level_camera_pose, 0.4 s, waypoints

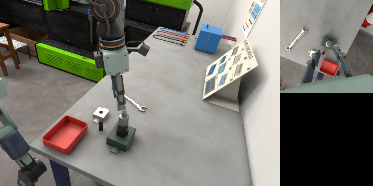R -14 366 448, 16 99 6, 30 1 -95, 52. Camera 1413, 9 60 80, 99 -14 0
R496592362516599506530501405052

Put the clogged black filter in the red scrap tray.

R483601368535592516538501408052
